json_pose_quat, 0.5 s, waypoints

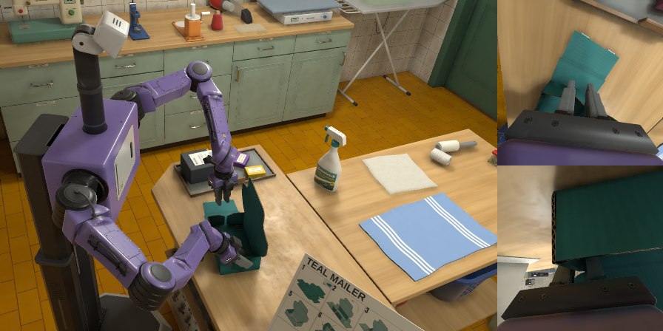R 527 -58 894, 68 22 -70, -34 94 -3, 25. L 418 173 940, 3 3 -100, 80 60 4, 22. Base. Camera 495 -1104 2111, 0 79 -62, 99 7 9
{"right": {"position": [0.527, -0.058, 0.894], "rotation": [0.381, -0.163, 0.908, 0.054], "gripper": 0.025}, "left": {"position": [0.418, 0.173, 0.940], "rotation": [0.005, 0.450, 0.893, 0.018], "gripper": 0.022}, "base": [0.000, 0.000, 0.000]}

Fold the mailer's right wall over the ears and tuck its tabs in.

{"right": {"position": [0.529, -0.064, 0.892], "rotation": [0.373, -0.145, 0.912, 0.091], "gripper": 0.011}, "left": {"position": [0.418, 0.173, 0.939]}}
